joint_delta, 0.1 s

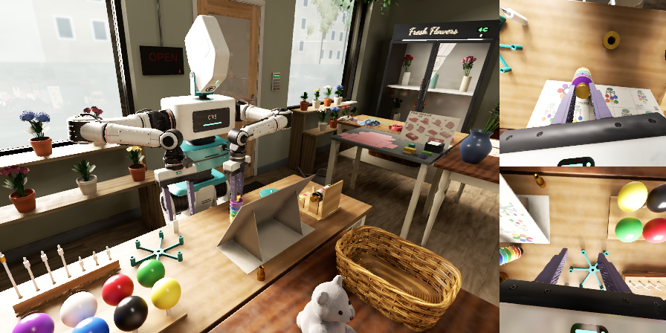R joints 112 70 -110 116 -90 82 -128, 433 -331 218, 15 -1 -99, -10 -99 0, 68. L joints 93 4 -95 92 93 -85 -79, 396 -53 176, 0 0 -100, -25 97 0, 30. Torso joints 402. Base. Camera 1174 -702 733, -68 63 -38, 67 74 3

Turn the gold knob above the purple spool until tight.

R500500500500500501500500 L501501500501499499499514 B500500500
